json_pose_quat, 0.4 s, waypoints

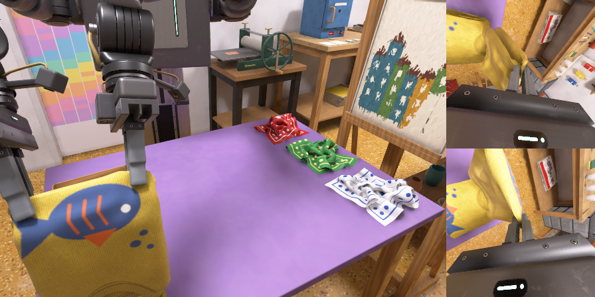R 749 -127 1101, 53 28 -80, 80 15 58, 7. L 710 -1 1103, 62 1 -79, 73 35 58, 7. Base. Camera 1032 65 1335, -84 14 -52, 17 99 0
{"right": {"position": [0.749, -0.127, 1.101], "rotation": [0.130, 0.584, 0.749, 0.287], "gripper": 0.007}, "left": {"position": [0.710, -0.001, 1.103], "rotation": [0.265, 0.536, 0.779, 0.190], "gripper": 0.007}, "base": [0.000, 0.000, 0.000]}

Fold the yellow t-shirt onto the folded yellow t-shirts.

{"right": {"position": [0.799, -0.124, 1.095], "rotation": [0.157, 0.574, 0.735, 0.325], "gripper": 0.006}, "left": {"position": [0.759, 0.002, 1.097], "rotation": [0.289, 0.523, 0.769, 0.227], "gripper": 0.006}}
